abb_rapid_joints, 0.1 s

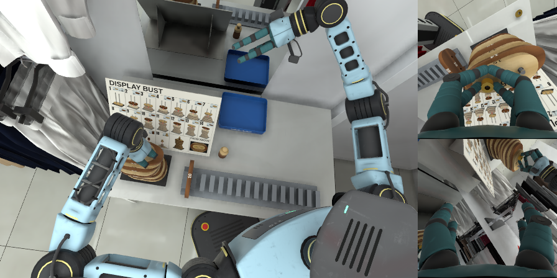R joints 85 33 -47 75 101 -84 -73, 585 -84 475, 23 74 -64, -52 65 56, 112, tips 19 -66 131, 19 66 131, -19 66 131, -19 -66 131. L joints 92 68 -83 111 93 -98 -101, 443 293 271, 1 0 -100, 81 58 1, 0, tips 18 7 127, 19 -4 126, -19 -17 130, -19 17 131. Torso joints 730. Base. Camera 203 226 1006, 28 -20 -94, -35 -93 9
T_ROB_R: MoveAbsJ [85.3,32.6,-46.8,75.1,100.8,-84.3,-72.6], vmax, fine, tool0;
T_ROB_R: g_MoveTo 111.7;
T_ROB_R: Set_thumb [18.6,-65.9,131.1];
T_ROB_R: Set_index [18.6,65.8,131.2];
T_ROB_R: Set_middle [-18.6,65.9,131.1];
T_ROB_R: Set_ring [-18.6,-65.9,131.1];
T_ROB_L: MoveAbsJ [92.1,67.7,-82.6,111.1,93.4,-98.0,-100.7], vmax, fine, tool0;
T_ROB_L: g_MoveTo 0.0;
T_ROB_L: Set_thumb [18.5,7.0,126.8];
T_ROB_L: Set_index [18.6,-4.3,125.6];
T_ROB_L: Set_middle [-18.6,-16.7,130.3];
T_ROB_L: Set_ring [-18.6,17.0,130.5];
Set_torso [729.6];
Set_base [0.0,0.0,0.0];

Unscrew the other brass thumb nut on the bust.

T_ROB_R: MoveAbsJ [85.3,32.6,-46.8,75.2,100.8,-84.3,-72.5], vmax, fine, tool0;
T_ROB_R: Set_thumb [18.6,-65.8,131.2];
T_ROB_R: Set_index [18.6,65.7,131.2];
T_ROB_R: Set_middle [-18.6,65.7,131.2];
T_ROB_R: Set_ring [-18.6,-65.7,131.2];
T_ROB_L: MoveAbsJ [92.2,67.6,-82.5,113.2,93.9,-98.0,-62.0], vmax, fine, tool0;
T_ROB_L: Set_thumb [18.5,1.9,124.8];
T_ROB_L: Set_index [18.6,4.7,121.6];
T_ROB_L: Set_middle [-18.6,6.3,119.3];
T_ROB_L: Set_ring [-18.6,-6.9,119.5];
Set_base [-0.2,-0.1,0.0];
